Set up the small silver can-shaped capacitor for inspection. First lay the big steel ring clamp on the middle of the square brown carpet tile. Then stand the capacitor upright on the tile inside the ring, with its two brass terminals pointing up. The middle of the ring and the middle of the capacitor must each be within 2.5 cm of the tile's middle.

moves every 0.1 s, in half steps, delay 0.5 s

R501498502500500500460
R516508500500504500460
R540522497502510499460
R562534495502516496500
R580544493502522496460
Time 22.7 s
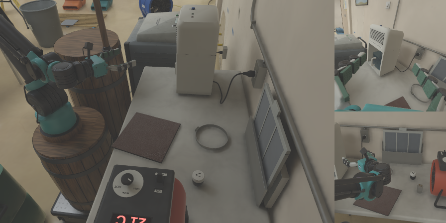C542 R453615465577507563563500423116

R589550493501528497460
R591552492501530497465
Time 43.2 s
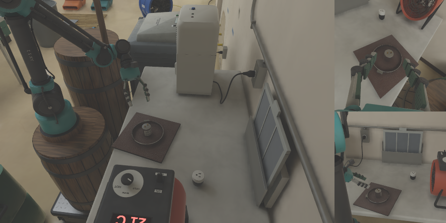C542 R460666456530564430408500460072

hold
hold
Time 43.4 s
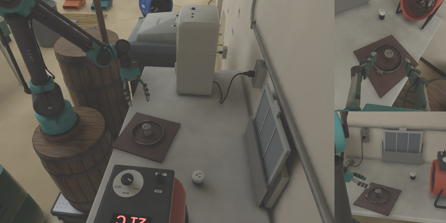C542 R460666456530564430408500460072

hold
hold
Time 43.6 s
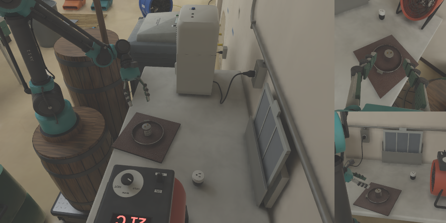C542 R460666456530564430408500460072

hold
hold
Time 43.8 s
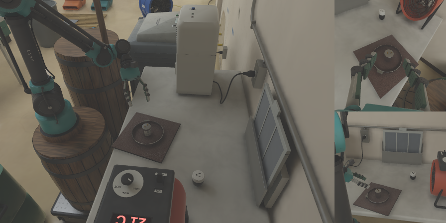C542 R460666456530564430408500460072

done
